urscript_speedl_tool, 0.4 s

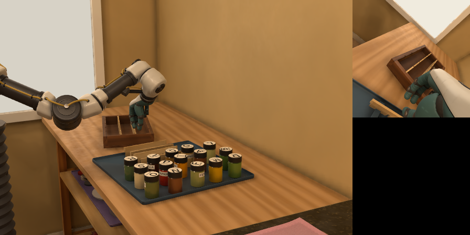R -152 518 1785, -3 100 7, -49 -7 87, 12, tips 14 33 124, 23 60 125, 6 60 125, -10 40 66, -21 39 60. Base. Camera 637, 0 26 96, 100 1 0

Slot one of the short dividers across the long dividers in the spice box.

speedl(in_tool([-0.017, -0.001, 0.011, 0.00, 0.02, 0.00]), a=5)
rq_move(223)
set_thumb([0.000, 0.000, 0.000])
set_index([0.000, 0.000, 0.000])
set_middle([0.000, 0.000, 0.000])
set_ring([0.000, 0.000, 0.000])
set_little([0.000, 0.000, 0.000])
set_base([0.061, -0.030, 0.008])
